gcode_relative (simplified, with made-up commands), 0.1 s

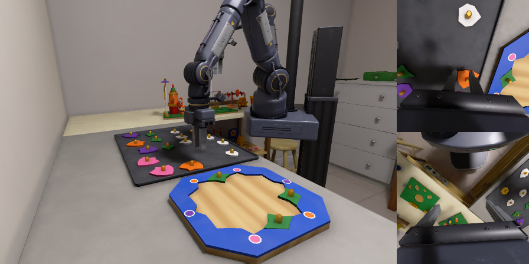R 342 -90 281, 0 0 -100, 0 100 0, 110. L 264 522 66, 0 0 -100, -74 67 0, 28. Base. Camera 56 1183 304, 29 -92 -27, -95 -30 -2

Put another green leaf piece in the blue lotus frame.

T2 G91 G1 X21.2 Y-13.1 Z0.1 A0.0 B0.2 C-1.1 S28.2
